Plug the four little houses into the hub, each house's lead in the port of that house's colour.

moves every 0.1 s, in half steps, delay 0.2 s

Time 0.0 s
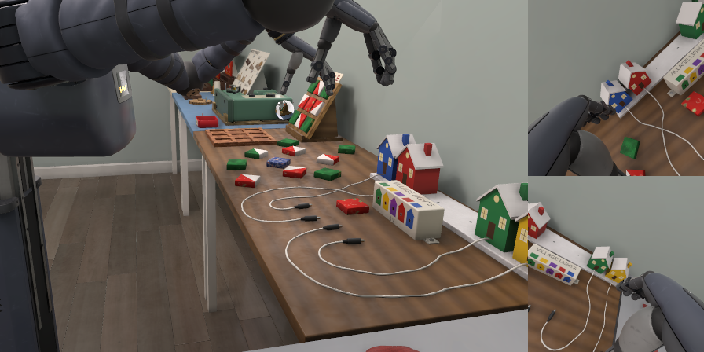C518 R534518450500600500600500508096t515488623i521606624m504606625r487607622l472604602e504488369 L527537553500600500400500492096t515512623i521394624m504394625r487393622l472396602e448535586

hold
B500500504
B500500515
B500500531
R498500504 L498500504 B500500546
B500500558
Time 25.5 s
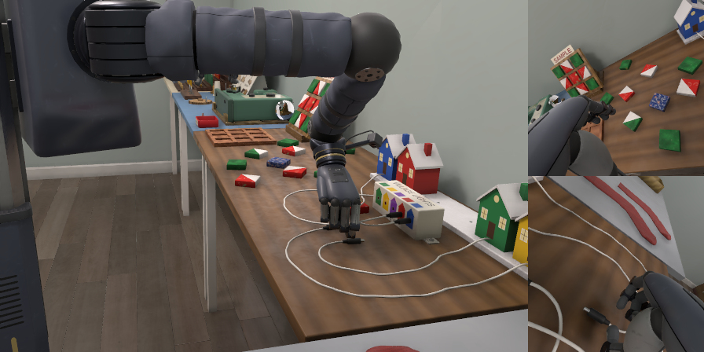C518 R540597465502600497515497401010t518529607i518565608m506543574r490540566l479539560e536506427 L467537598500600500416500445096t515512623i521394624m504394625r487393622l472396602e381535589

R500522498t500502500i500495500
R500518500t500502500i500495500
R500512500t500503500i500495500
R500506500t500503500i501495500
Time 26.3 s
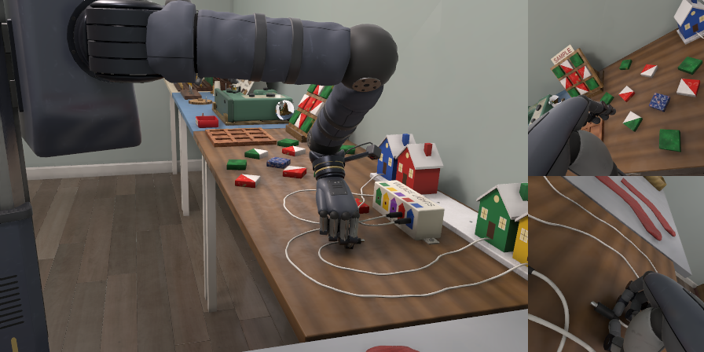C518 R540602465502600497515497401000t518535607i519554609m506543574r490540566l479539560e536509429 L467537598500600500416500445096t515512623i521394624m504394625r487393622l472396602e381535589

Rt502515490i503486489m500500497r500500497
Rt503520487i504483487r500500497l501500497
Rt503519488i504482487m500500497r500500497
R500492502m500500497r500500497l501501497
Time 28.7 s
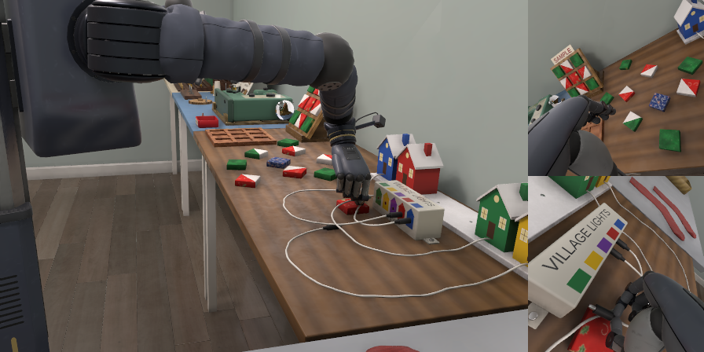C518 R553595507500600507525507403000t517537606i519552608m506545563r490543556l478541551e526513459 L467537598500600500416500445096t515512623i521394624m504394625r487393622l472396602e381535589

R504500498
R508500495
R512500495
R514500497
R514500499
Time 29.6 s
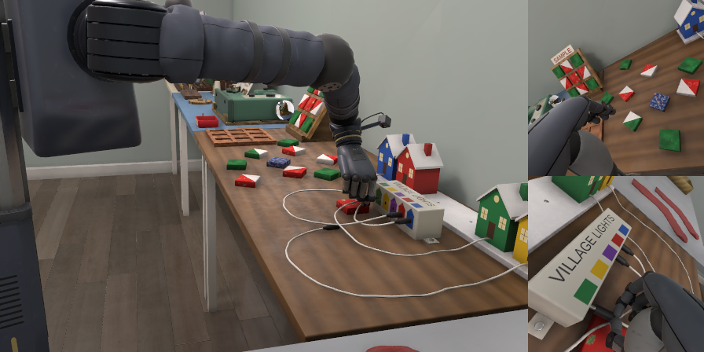C518 R557595506500600507525507403000t517537606i519552608m506545563r490543556l478541551e525513459 L467537598500600500416500445096t515512623i521394624m504394625r487393622l472396602e381535589

R504498506
R505498508
R507498507
R508498505i505480484
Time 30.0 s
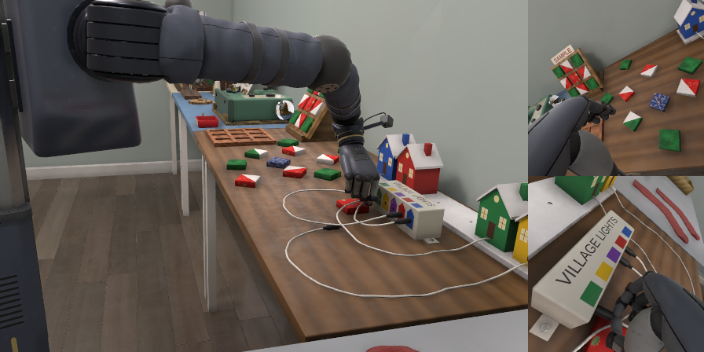C518 R558595507500600507525507403000t517538606i519552608m506545563r490543556l478541551e525514460 L467537598500600500416500445096t515512623i521394624m504394625r487393622l472396602e381535589

R512498505
R514498505
R518500504
R518500504
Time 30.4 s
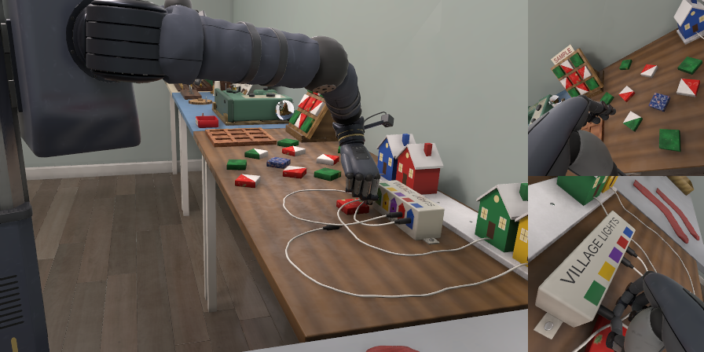C518 R559595508500600507525507403000t516538606i519552608m506545563r490543556l478541551e524515462 L466537598500600500416500445096t515512623i521394624m504394625r487393622l472396602e381535589

R518500504
R520500504
hold
hold
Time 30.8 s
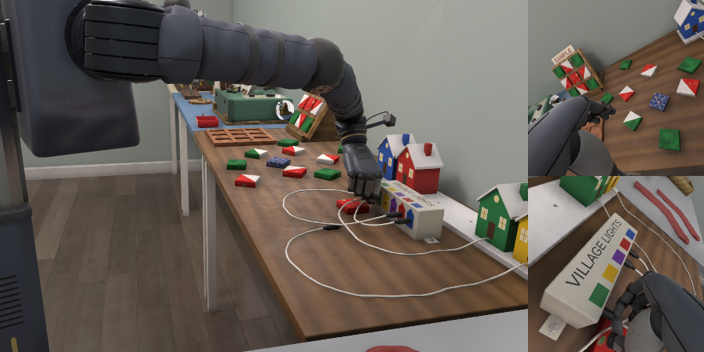C518 R559595508500600507525507403000t516538606i519552608m506545563r490543556l478541551e523515463 L466537597500600500416500445096t515512623i521394624m504394625r487393622l472396602e381535589

R512500501
R502500500
R498500498
R494500499
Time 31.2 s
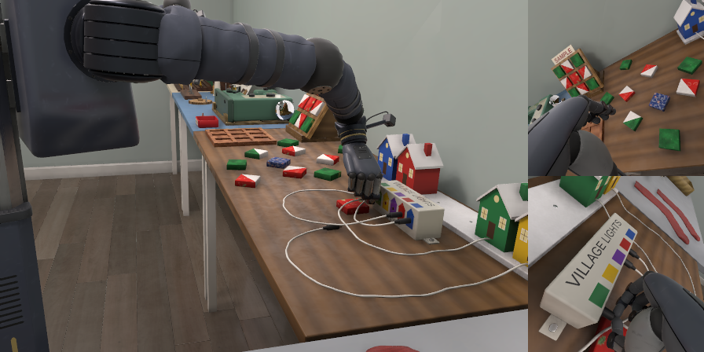C518 R559595508500600507525507403000t516538606i519552608m506545563r490543556l478541551e524515462 L466537598500600500416500445096t515512623i521394624m504394625r487393622l472396602e381535589

hold
hold
R500500500t504521486
R504500502t503514491i503488490m500500502r500499502l500500501
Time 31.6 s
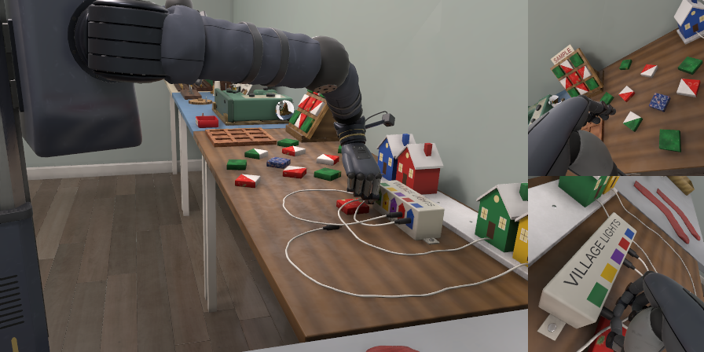C518 R559595508501600507524507403000t517537606i519552608m506545563r490543556l478541551e524514461 L467537598500600500416500445096t515512623i521394624m504394625r487393622l472396602e381535589

Rt501501498i500503497m500500504r500499503l501498503
R502498500500500500500t500492499i498514500m500499509r500498508l501498507
R500486498t500490500i498516500r500499505
R496472496t500488502
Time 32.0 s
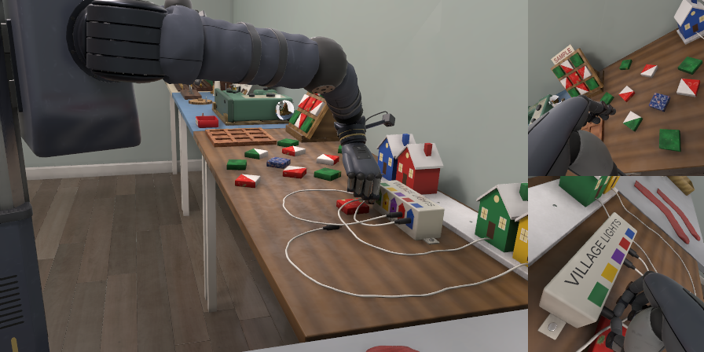C518 R559595508500600507525507403000t517536605i519557606m506544568r490542560l479540555e524514462 L466537598500600500416500445096t515512623i521394624m504394625r487393622l472396602e381535589

R487466491t500494501i499504500m500500502r500500502l500500502
R478468482498498500500t500498501m500500502
R467484467496498500500i500499500r500500502
R456498453496496498500e523474460
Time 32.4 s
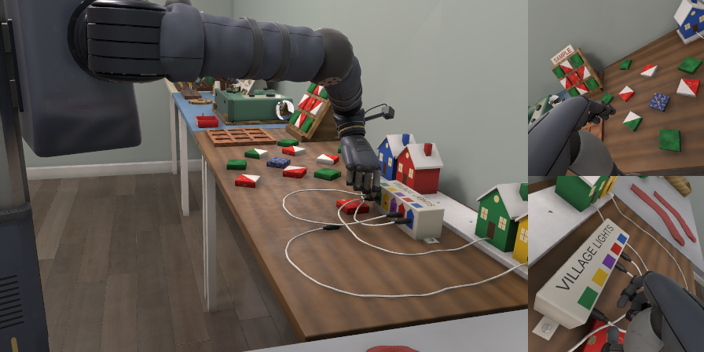C518 R557589506500600507525507403015t517526606i517568607m506543573r490541564l478539559e527509458 L467537598500600500416500445096t515512623i521394624m504394625r487393622l472396602e381535589

R443510441494496499500r500499501
R434514433492496499500r500499501
R434516433492494499500
R441518439494494499500
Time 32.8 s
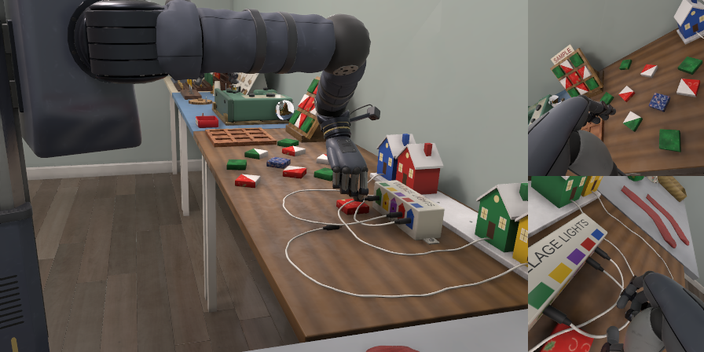C518 R545590494502600503528502404015t517526607i517568607m506543574r490540566l478539559e531505448 L467537598500600500416500445096t515512623i521394624m504394625r487393622l472396602e381535589

R452520452494496500500
R463524463494498500500
R474520474
R483514483
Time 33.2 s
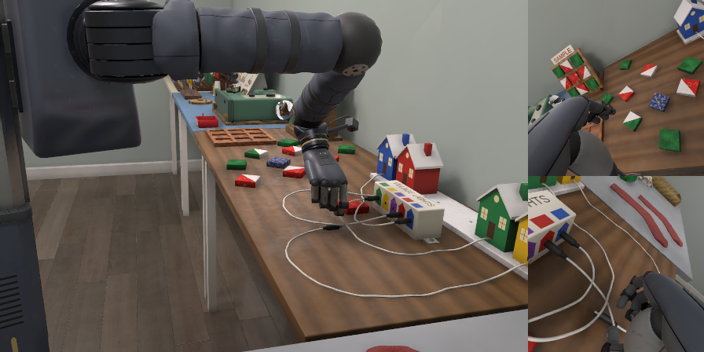C518 R535594483503600499531498405015t517526607i517568607m506543574r490540566l478539559e533505442 L467537598500600500416500445096t515512623i521394624m504394625r487393622l472396602e381535589

hold
hold
R500500500
hold
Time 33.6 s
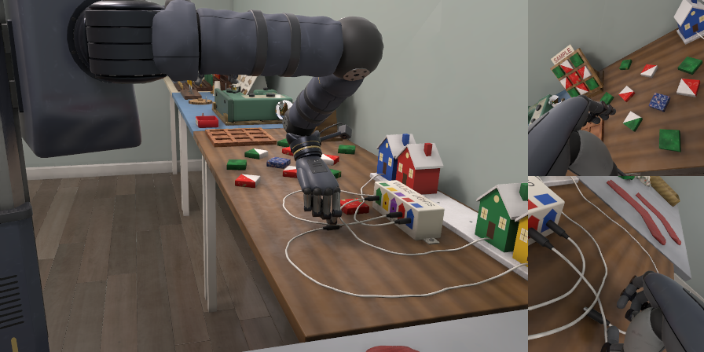C518 R533596481503600498531498405015t517526607i517568607m506543574r490540566l478539559e533506441 L467537598500600500416500445096t515512623i521394624m504394625r487393622l472396602e381535589

Rt500504500i500496501
R492506497t501505500
R486510495i501495500
R483516493i500496500
R488520495t500502500
R496522498i500498500
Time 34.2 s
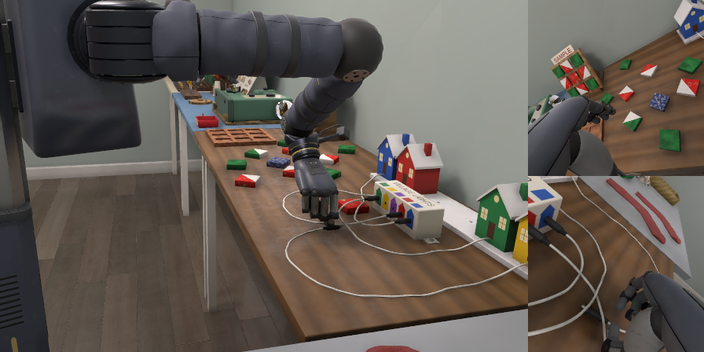C518 R531597481503600498531498405008t518531607i518563608m506543574r490540566l478539559e533508442 L467537598500600500416500445096t515512623i521394624m504394625r487393622l472396602e381535589

R504518502t500499499i501497499
R508512503t500503498i501495497m500500498r500500498l501500498
R510508503t500501500i500500499m500500501r500500501l501500500
R512504503m500500501r500500501
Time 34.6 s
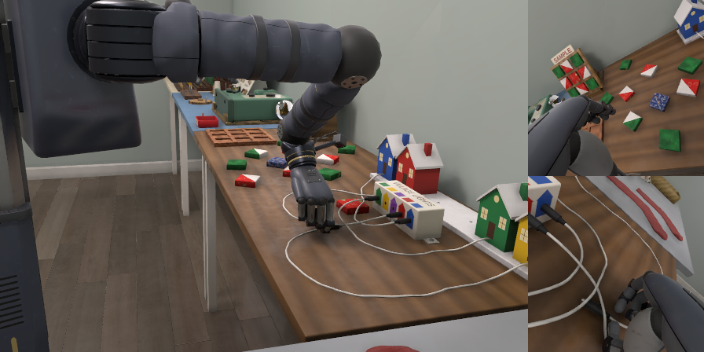C518 R530601480503600498531497405005t518532606i518560608m506543574r490540566l478539559e533510443 L467537598500600500416500445096t515512623i521394624m504394625r487393622l472396602e381535589

R510502503l500500501
R506500503i500501501
hold
hold
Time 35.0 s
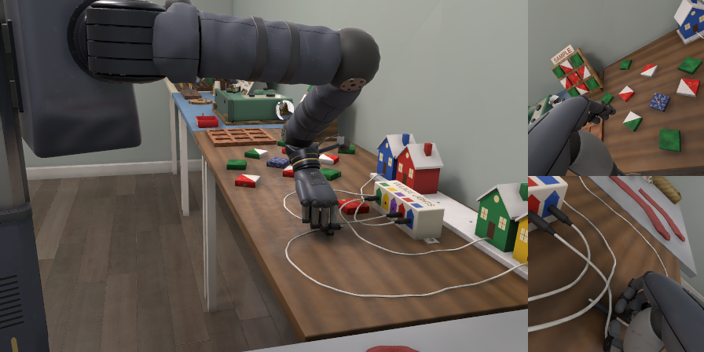C518 R532602481503600498531497405004t518533606i518560607m506543574r490540566l479539559e533510443 L467537598500600500416500445096t515512623i521394624m504394625r487393622l472396602e381535589

hold
R504500498
R506498498
R506498498
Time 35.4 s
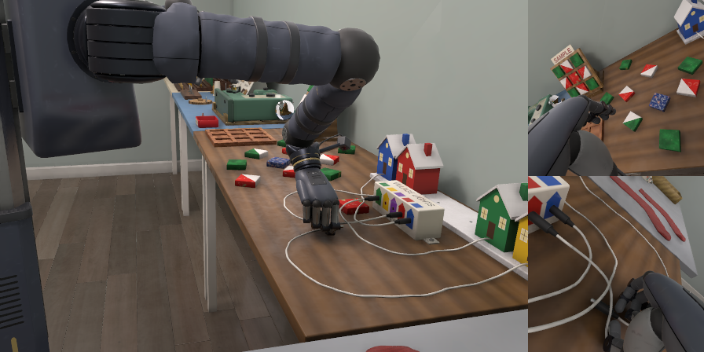C518 R533602481503600498531498405004t518533606i518561608m506543574r490540566l479539559e533510443 L467537598500600500416500445096t515512623i521394624m504394625r487393622l472396602e381535589

hold
hold
hold
Rt500505500i500495500
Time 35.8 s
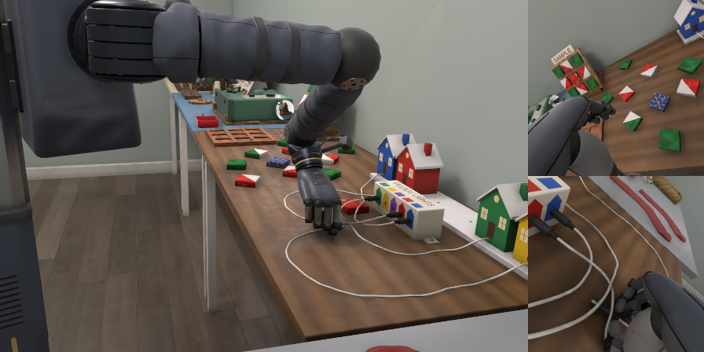C518 R533602481503600498531498405004t518533606i518561608m506543574r490540566l479539559e533510442 L467537598500600500416500445096t515512623i521394624m504394625r487393622l472396602e381535589

hold
Ri501495500
Ri501495500
Rt500500498i500496498
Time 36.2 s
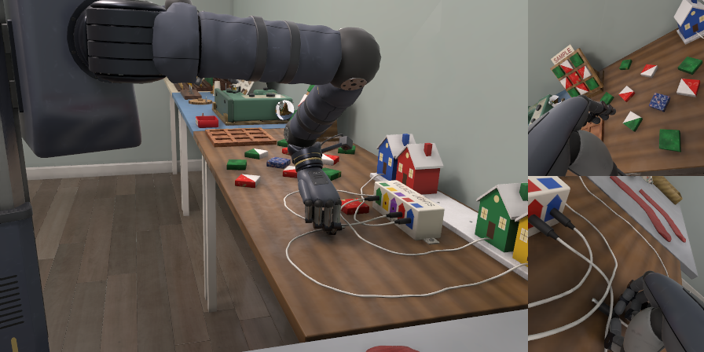C518 R533602481503600498531497405000t518537607i519557608m506543574r490540566l479539559e533510442 L467537598500600500416500445096t515512623i521394624m504394625r487393622l472396602e381535589

Rt501509494i502489493m500500497r500500498l500500498
Rt503518488i504483487r500500497
Rt503520488i504482487m500500497r500500497l501500497
Rt503519488m500500497r500500497
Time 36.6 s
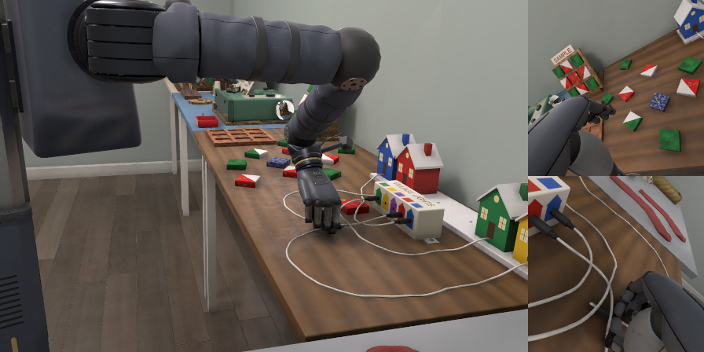C518 R533602481503600498531498405000t518538605i519553607m506543572r490540564l478539558e533510442 L467537598500600500416500445096t515512623i521394624m504394625r487393622l472396602e381535589

Ri504482488m500500497r500500497l501501498
Rt503519487i504482487m500500497r500500497l501501498
Ri504481487m500500497r500500497l500500498
Rt503520487m500500497l500500498
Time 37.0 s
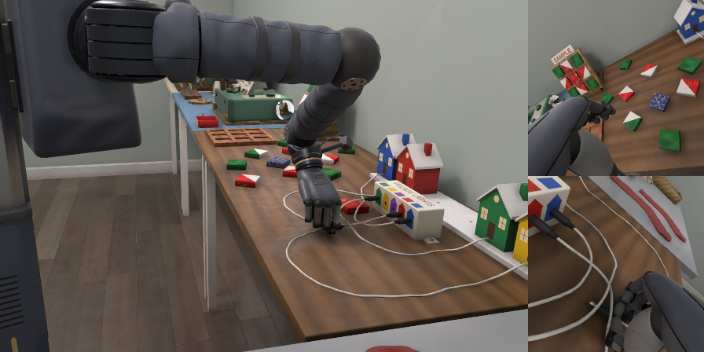C518 R533602481503600498531498405000t518538606i519553607m507543568r490540561l479540555e533510442 L467537598500600500416500445096t515512623i521394624m504394625r487393622l472396602e381535589

R494500497i504481486m500500497r500501497l500500498
R481500494
R467496489t503521486m500501498l500501498
R457490486
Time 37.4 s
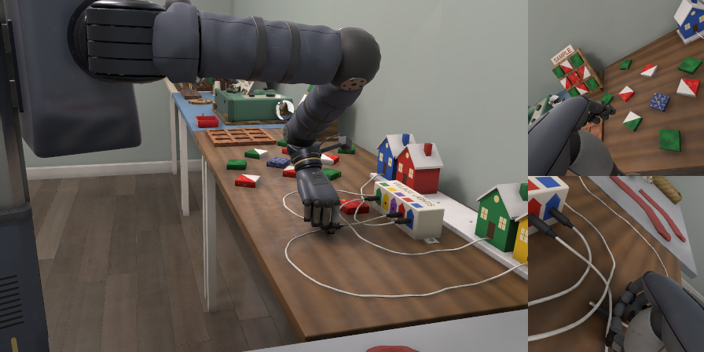C518 R532602480503600498531498405000t517538606i519552608m507544565r490541558l479540553e533510442 L467537598500600500416500445096t515512623i521394624m504394625r487393622l472396602e381535589

R461474487500502500500m500501498r500501499
R473456492502502502500
R492448499504502502500
R511452509504502502500i504480485r499501499l500501500
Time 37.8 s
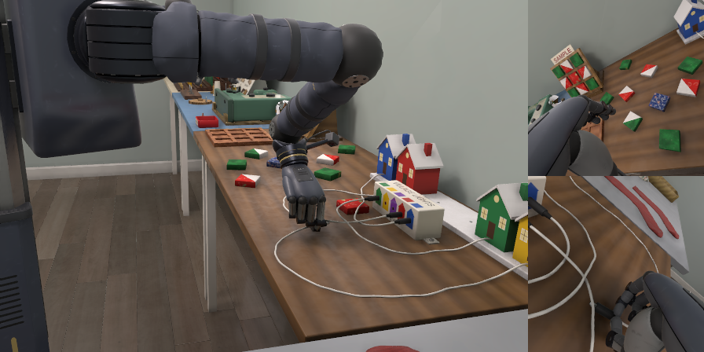C518 R524597478502600499530498405000t517538606i519553608m507545563r490542557l478541551e534507440 L467537598500600500416500445096t515512623i521394624m504394625r487393622l472396602e381535589

R530466520504504502500
R549482532506504501500
R564494545508504503500e497494512
R577498554508504503500
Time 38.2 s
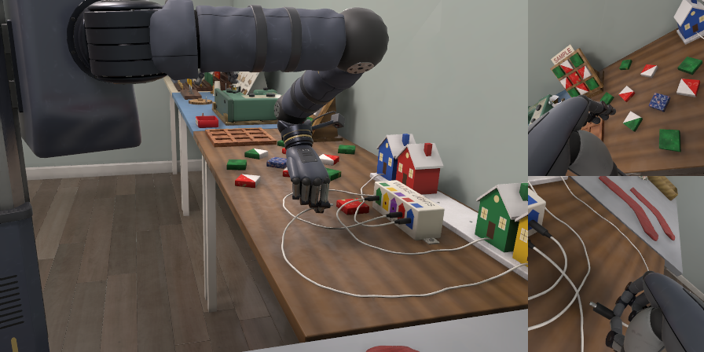C518 R530589482501600503528502404000t517538606i519552608m507545562r490542556l478542551e534503438 L467537598500600500416500445096t515512623i521394624m504394625r487393622l472396602e381535589

R583500553508504501500
R578504550508504501500
R566512541508502501500
R549524530
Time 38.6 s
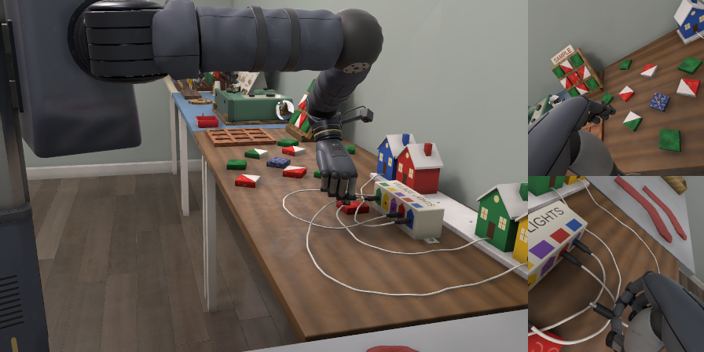C518 R546589493499600508525508404000t517538606i519552608m507545562r490542556l478542551e533504444 L467537598500600500416500445096t515512623i521394624m504394625r487393622l472396602e381535589

R536528519
R523524510500500498500
R512514505
hold
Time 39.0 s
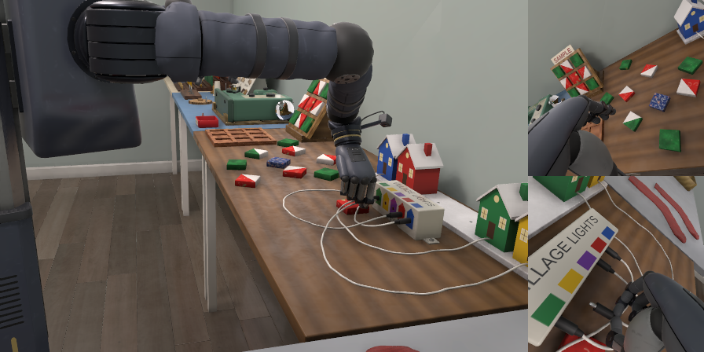C518 R554594498499599510525510404000t517538606i519552608m507545562r490542556l478542551e531509449 L467537598500600500416500445096t515512623i521394624m504394625r487393622l472396602e381535589

R500502498
hold
hold
R504500500
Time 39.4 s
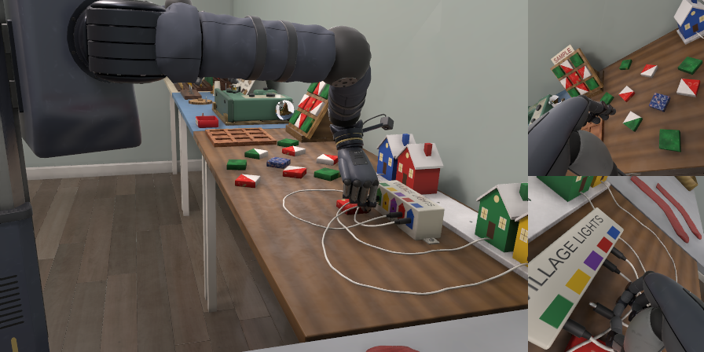C518 R555595498499599510525510404000t517538606i519552608m507545562r490542556l478542551e530510449 L467537598500600500416500445096t515512623i521394624m504394625r487393622l472396602e381535589

R510500499
R512502501
R512502501
R510500503
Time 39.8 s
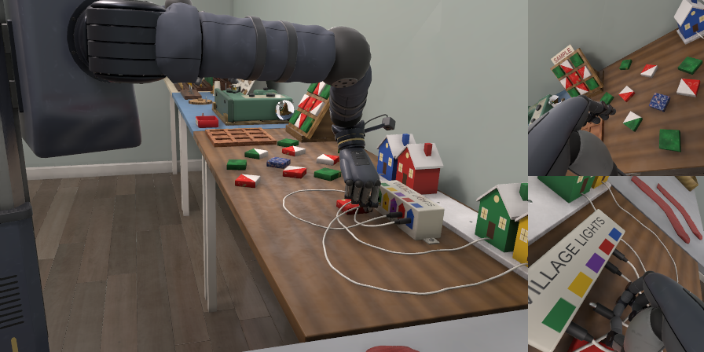C518 R557595498499599510525510404000t517538606i519552608m507545562r490542556l478542551e530510449 L467537598500600500416500445096t515512623i521394624m504394625r487393622l472396602e381535589

R510498503
R510498503
R508500503
R508498505
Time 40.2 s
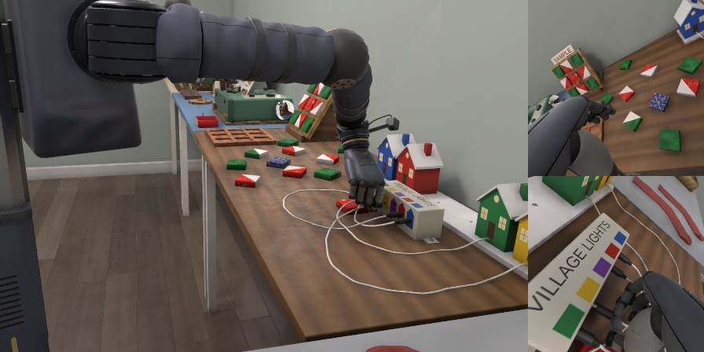C518 R559595499499599510525510404000t517538606i519552608m507545562r490542556l478542551e530511450 L467537598500600500416500445096t515512623i521394624m504394625r487393622l472396602e381535589

R510496505
R510496505
R514498505
R516498505
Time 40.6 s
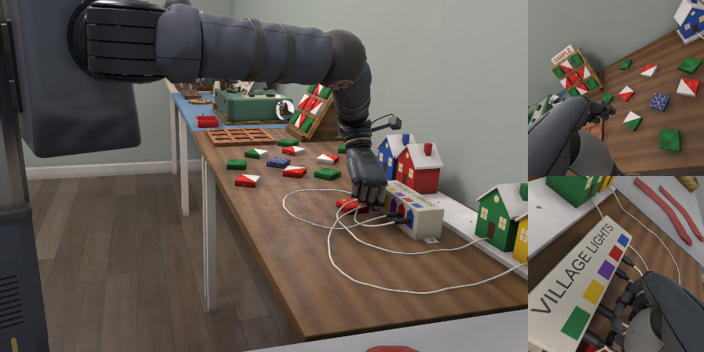C518 R560595500499599510525510404000t516539606i519553608m507545562r490542556l478542551e529511452 L466537598500600500416500445096t515512623i521394624m504394625r487393622l472396602e381535589

R518498504
R519500506
R519500506
hold
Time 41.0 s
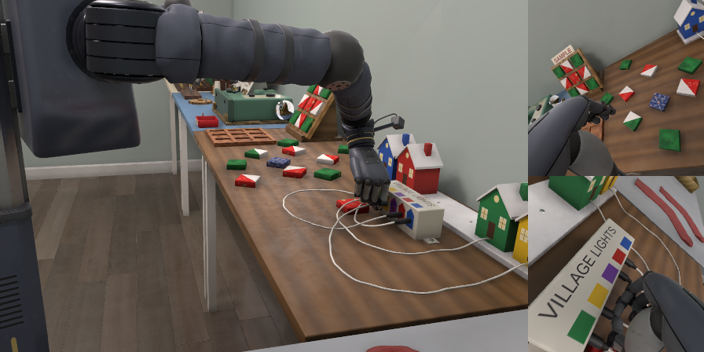C518 R561595500499599510525510404000t515539606i519553608m507545562r490542556l478542551e529512453 L466537598500600500416500445096t515512623i521394624m504394625r487393622l472396602e381535589

hold
hold
R510500501
R502500500
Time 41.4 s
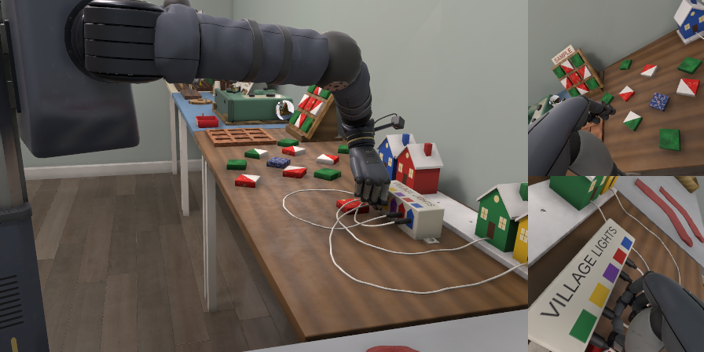C518 R561595500499599510525510404000t515539606i519553608m507545562r490542556l478542551e529512453 L466537598500600500416500445096t515512623i521394624m504394625r487393622l472396602e381535589

R498500498
R496500498
R496500498
hold
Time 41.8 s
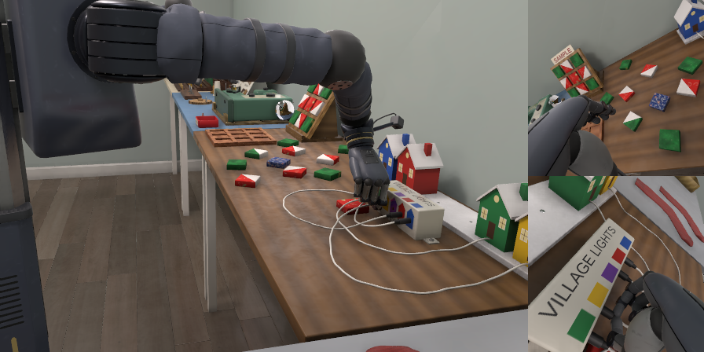C518 R561595500499599511525510404000t516539606i519553608m507545562r490542556l478542551e529511452 L467537598500600500416500445096t515512623i521394624m504394625r487393622l472396602e381535589

hold
R502500502t504519488i504483487m500500501r500500501
R504500502t502508495i501495494m500499505r500500503l500500502
Rt501493499i499510499m500498508r500498508l501497505
R502498500t500488501i498515499m500499506r500499506l501497507
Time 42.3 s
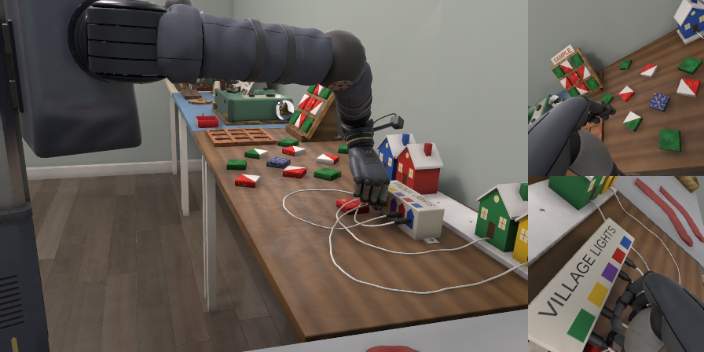C518 R561595500499599510525510404000t517538606i519553608m507544564r490542557l478542552e529512452 L467537598500600500416500445096t515512623i521394624m504394625r487393622l472396602e381535589

R500486498t500486502i498516500
R494470497i499508501m500501505r500500502l500500503
R486450495t500497500r500500502
R477436492i500499500
